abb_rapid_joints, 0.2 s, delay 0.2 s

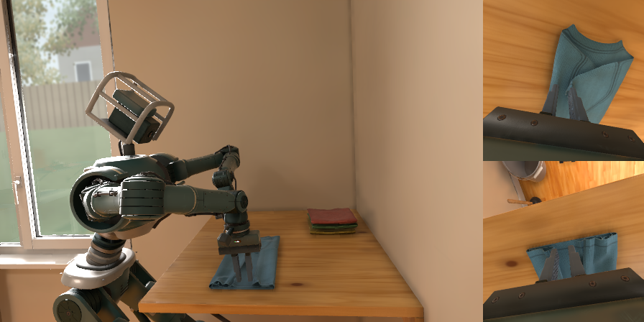R joints 105 47 -112 116 -90 74 -23, 420 -186 33, 8 0 -100, -100 0 -8, 20. L joints 101 44 -104 134 81 -80 1, 347 134 48, 18 0 -98, 98 1 18, 20. Torso joints 266. Base. Camera 578 -1118 451, -15 98 -11, 99 15 -6
T_ROB_R: MoveAbsJ [104.6,47.4,-111.6,116.1,-90.0,74.4,-22.7], vmax, fine, tool0;
T_ROB_R: g_MoveTo 19.7;
T_ROB_L: MoveAbsJ [101.3,43.8,-103.7,133.9,81.3,-80.1,1.1], vmax, fine, tool0;
T_ROB_L: g_MoveTo 20.0;
Set_torso [266.5];
Set_base [0.0,0.0,0.0];

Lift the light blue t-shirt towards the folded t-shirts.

T_ROB_R: MoveAbsJ [106.7,46.9,-109.1,113.8,-82.4,79.3,-25.8], vmax, fine, tool0;
T_ROB_L: MoveAbsJ [103.8,43.7,-100.0,132.0,91.4,-83.0,-2.0], vmax, fine, tool0;
